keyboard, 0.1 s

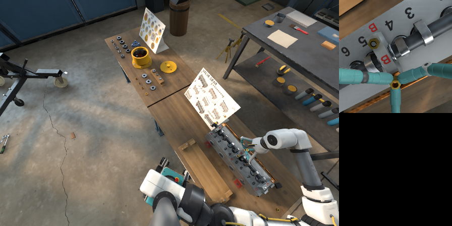R 470 833 144, 0 100 0, 46 0 89, 8, tips 0 -10 166, 8 5 167, -10 6 167. Base. Camera 1013, -1 90 44, 100 1 0

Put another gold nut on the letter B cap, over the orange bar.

> f2 x8
